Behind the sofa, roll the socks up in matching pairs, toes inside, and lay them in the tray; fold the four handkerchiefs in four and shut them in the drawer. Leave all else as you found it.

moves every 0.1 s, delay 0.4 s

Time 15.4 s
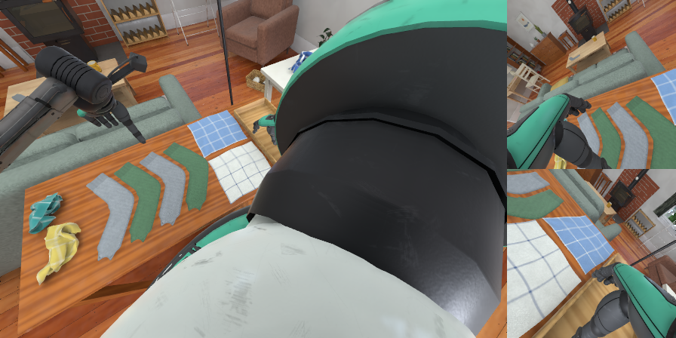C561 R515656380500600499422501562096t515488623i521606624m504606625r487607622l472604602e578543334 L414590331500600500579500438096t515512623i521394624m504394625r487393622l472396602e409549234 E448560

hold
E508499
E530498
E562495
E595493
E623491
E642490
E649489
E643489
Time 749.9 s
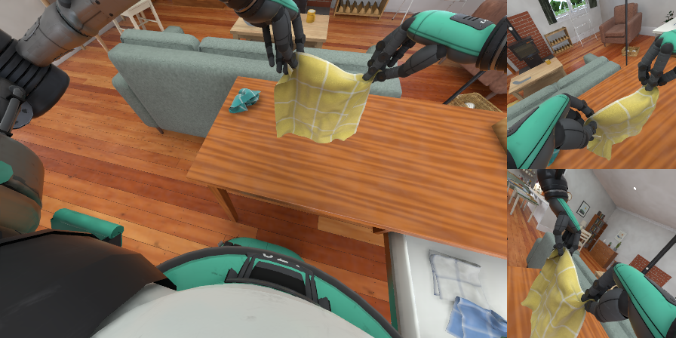C561 R556553330469588536455453576000t512541624i523547625m504552626r488547621l472549609e627532223 L518554340530594483451500413000t519443618i523432624m504456624r488453622l472451609e412536308 E515554

R512502522 L500503520505500503500i499508498
R512502521501498499500 L500503520505500503500
R511502521501498499500e496500517 L501503521505499502500
R511503523501498499500 L502503522506499502500
R511503525 L503504524505499501500i499508498
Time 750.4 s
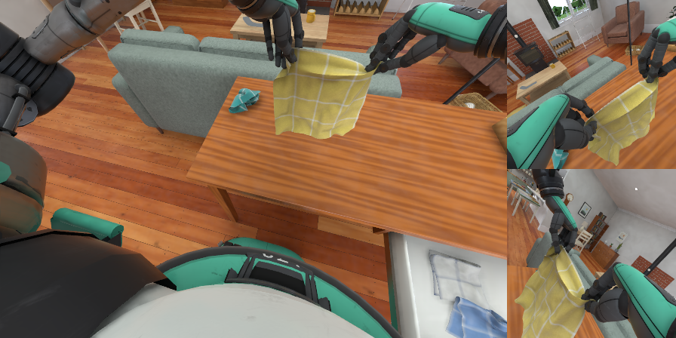C561 R560554338468588535452453575000t512541624i524548625m504552626r488547621l472549609e626533229 L518555347526596489450504413000t519443618i523432624m504456624r488453622l472451609e414536309 E515554

R511504526 L504505527504499499500
R511504527 L504506529503499498500e508501503
R511505528500501499500 L504506529503499498500
R511507525 L504506526504499498500
R509508519 L503508522504499498500
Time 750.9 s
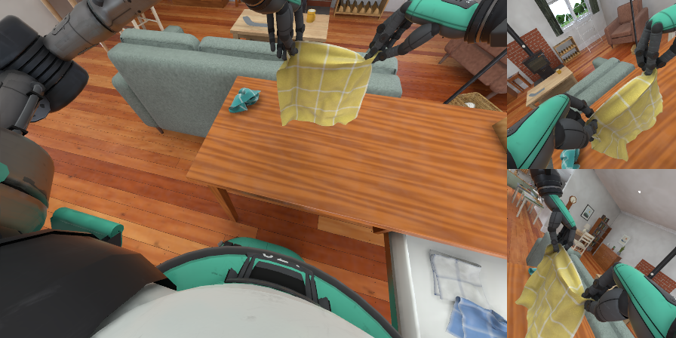C561 R564555350468588535449453572000t513541624i524550626m504552626r488547621l472549609e624534239 L520556358522597498450510414000t520443619i523432624m504457623r488453622l472451609e419536311 E515554

R507510510 L500510513
R504513501 L497513503502499499500
R501516491 L494516492
R499517483 L492517486
R498516479 L492515482499499501500
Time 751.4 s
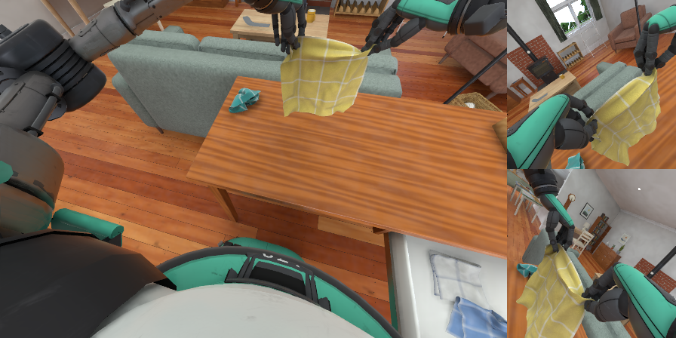C561 R568559363468588535449453572000t513541624i524550626m504552626r488547621l472549609e619537249 L524560371525597503450516415000t520443619i523431624m505457623r488453622l472451609e424538313 E515554

R498512479499500499500e508497483 L492511481497499501500
R497509478498500498500 L491508480496499502500
R496506476 L490507478496500502500e488498495
R496506475499500499500 L490506477496500502500
R496506475498500499500 L491505477497499502500
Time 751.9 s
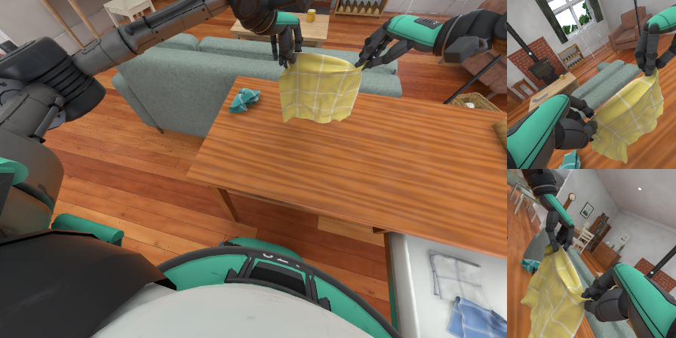C561 R567566359468588535450453572000t513541624i524551626m504552626r488547621l472549609e621540245 L523568367526597504451517415000t520443619i523431624m505457623r488453622l472451609e420541311 E515554

R497507475 L491505478496499503500
R497506476498500498500 L491506479496499503500
R496507476 L491506479496500502500i499508498
R495506476498500499500 L491506478496500502500
R495506476498500499500 L491506478496499502500
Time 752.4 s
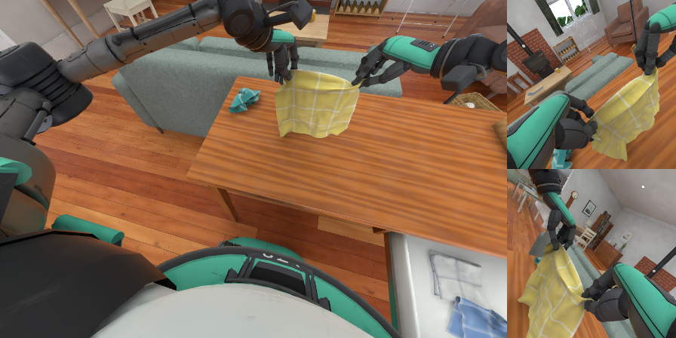C561 R563570347470589533449455573000t513541624i524551626m504552626r488547621l472549609e624538236 L519572355523597498450510414000t520443619i523431624m505457623r488453622l472451609e415542309 E515554

R496505477 L492505479496499502500
R499503485499500499500 L494503487
R501501494
L497500500
L497500501
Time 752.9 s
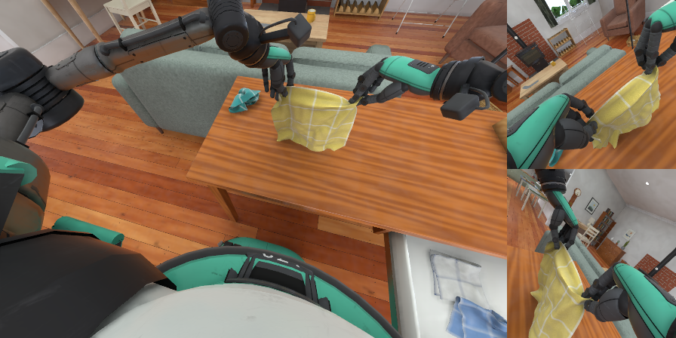C561 R560574335471591531448458575000t513542624i525551626m504552626r488547621l472549609e627536227 L516575343519598492450503413000t520443619i523431624m505457623r488453622l472451609e412542307 E515554

R502500499
hold
hold
hold
hold
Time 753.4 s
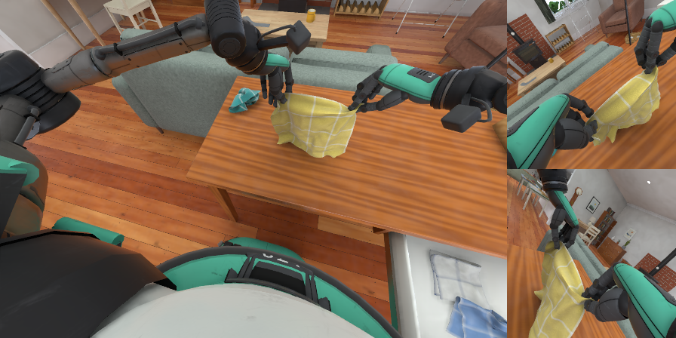C561 R559575331472591530448459575000t513542624i525551626m504552626r488547621l472549609e627536225 L515576339518598490450500413000t520443619i523431624m505457623r488453622l472451609e410543306 E515554

hold
hold
hold
hold
hold
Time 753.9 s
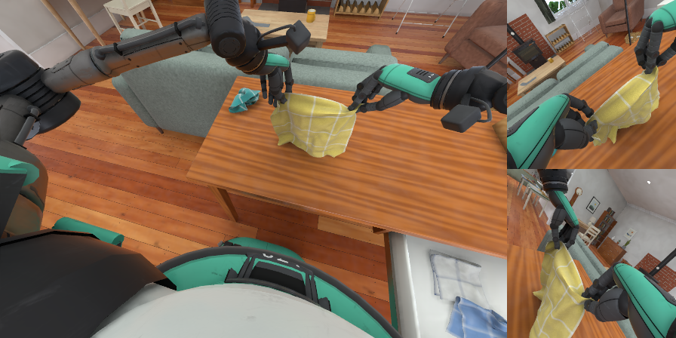C561 R559575331472591530448459575000t513542624i525551626m504552626r488547621l472549609e627536225 L515576339518598490450500413000t520443619i523431624m505457623r488453622l472451609e410543306 E515554

hold
R501501498500499499500 L498500500500499501500
R500501498 L499500498
R499501497 L500501497
R498501497499500499500 L500501497
